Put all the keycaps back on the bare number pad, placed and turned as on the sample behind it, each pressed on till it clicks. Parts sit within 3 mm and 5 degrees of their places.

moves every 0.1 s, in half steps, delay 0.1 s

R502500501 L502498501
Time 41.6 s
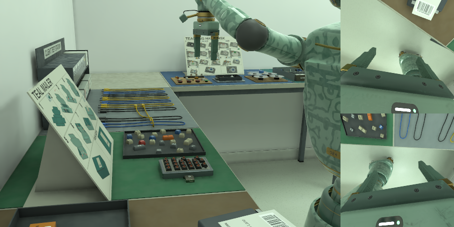C515 R531536571501600500459500591110e560511512 L581552375500600500458500591110e652510379

R502492501 L502492501
R504476501e507480504 L503476503e503486503
R504458501499500502500e513462506 L504458501499500502500e503468505
R505448504e516452509 L504446501e502458510
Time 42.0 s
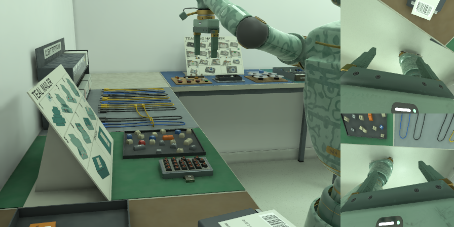C515 R531532571501600500459500591110e560509512 L581549375500600500458500591110e652509379

R503448503e515452510 L503446503e499456510
R498454499e513458509 L499454502e496456510
R498464499e510466506 L497466500e496460507
R497480500e507480504 L498482499e495476506
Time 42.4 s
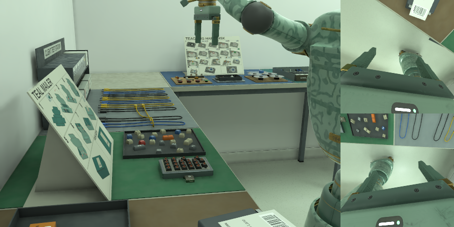C515 R532522571500600500459500591110e563499514 L581538375499600500458500591110e652499382

R497496500501500498500 L498496499501500498500e496494502
hold
L500500500500500500500
hold
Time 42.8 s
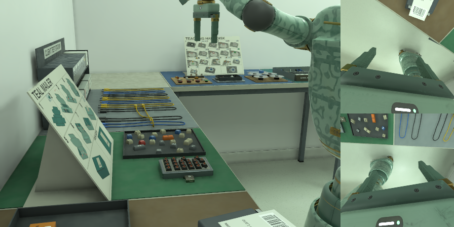C515 R531521571501600500459500591110e564497515 L581537375500600500458500591110e651496382

hold
hold
B502501498
B504503496
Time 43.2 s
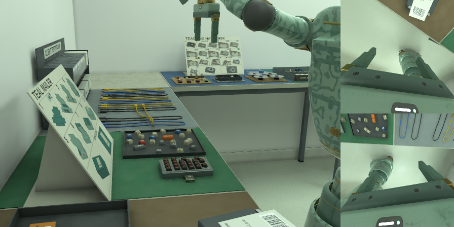C515 R531521571501600500459500591110e564496515 L581537375500600500458500591110e651496382

R500498500 B507504494
B509505492
B511507490
B512508488
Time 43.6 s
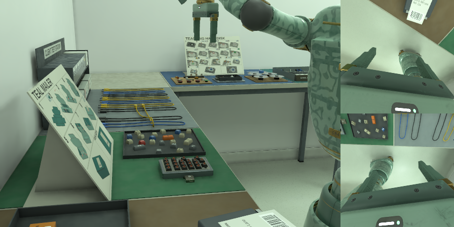C515 R530521571501600500461500592110e562496514 L576537374500600500460500592110e647496380

B514509486
B516510485
B518511483
B520512481
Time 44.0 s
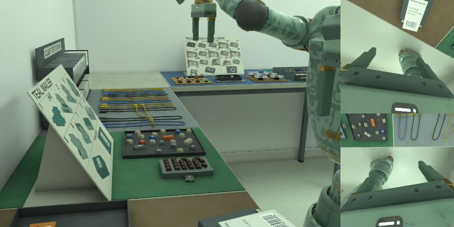C515 R528521570501600500464500593110e558496512 L566537372500600500464500593110e638496375

B522513480
B523514479
B523514478
B524515477
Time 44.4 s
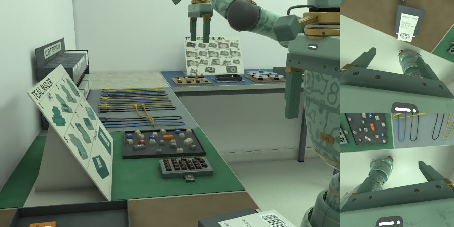C515 R525521569501600500470500595110e552496510 L550537369500600500470500595110e624496368

B524515477
B525515477
B525515477
B526516476
